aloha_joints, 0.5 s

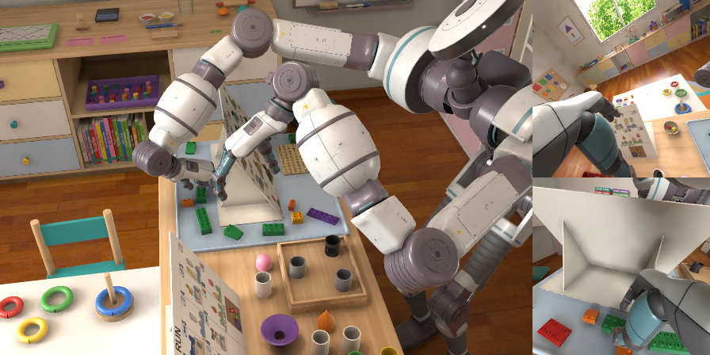R joints -40 143 34 71 -47 97 48, 684 -457 65, -18 -37 -91, -90 44 0, 23, tips 21 28 153, 22 88 155, 9 54 93. L joints 113 16 -52 104 48 -115 63, 735 -55 388, -1 0 -100, -100 0 1, 119, tips 22 14 152, 30 -130 154, 6 -130 154. Torso joints 362. Camera 1243 889 1255, -39 -67 -63, -85 52 -2
[1.969, 0.283, -0.909, 1.815, 0.836, -2.013, 1.092, 1.00, 0.022, 0.014, 0.152, 0.030, -0.130, 0.154, 0.006, -0.130, 0.154, -0.697, 2.495, 0.589, 1.246, -0.821, 1.695, 0.840, 0.19, 0.021, 0.028, 0.153, 0.022, 0.088, 0.155, 0.009, 0.054, 0.093, 0.362]

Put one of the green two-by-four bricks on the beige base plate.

[1.969, 0.283, -0.909, 1.815, 0.836, -2.013, 1.091, 1.00, 0.022, 0.014, 0.152, 0.030, -0.130, 0.154, 0.006, -0.130, 0.154, -0.722, 2.494, 0.582, 1.237, -0.824, 1.669, 0.832, 0.20, 0.021, 0.028, 0.153, 0.022, 0.089, 0.154, 0.009, 0.054, 0.093, 0.362]
